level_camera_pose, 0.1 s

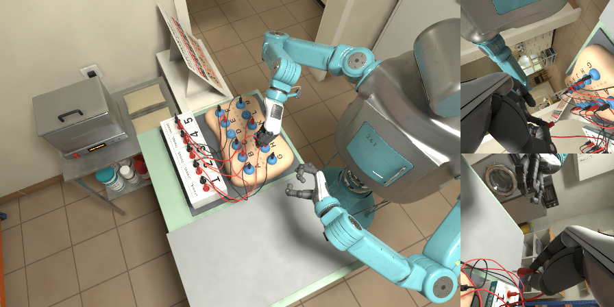R 63 770 428, -47 86 -19, 3 -19 -98, 0, tips 15 36 124, 16 57 125, 7 45 63. L 151 774 307, -79 41 46, -50 2 -87, 24, tips 17 -20 106, 17 -74 108, 6 -44 74. Base. Camera 1896, -3 89 45, 100 3 0
R516693357453586481503481402000t500500500i500500500m500500500 L538694327421541546450502413024t500500500i500500500m500500500 B500500500

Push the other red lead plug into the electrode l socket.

R515696368453585476519484403000t503520492i504479491 L548693322424547545455512412024
